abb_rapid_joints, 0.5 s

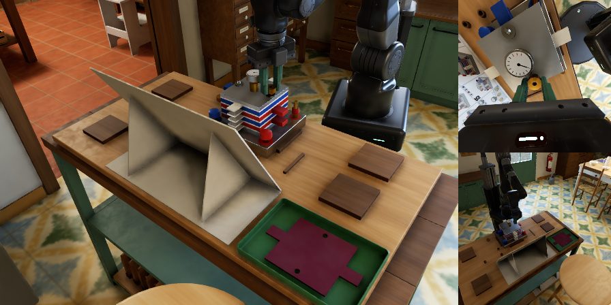R joints 24 18 90 0 72 104, 409 -228 171, 0 0 -100, -79 62 0, 27. Torso joints 328. Base. Camera 1228 34 645, -71 -34 -62, -39 92 -6
MoveAbsJ [24.2,17.7,90.2,0.0,72.0,104.0], vmax, fine, tool0;
g_MoveTo 27.0;
Set_torso [327.5];
Set_base [0.0,0.0,0.0];

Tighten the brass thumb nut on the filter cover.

MoveAbsJ [24.3,17.8,90.0,-0.1,72.1,127.4], vmax, fine, tool0;
g_MoveTo 39.0;
Set_base [-0.1,-0.1,0.0];
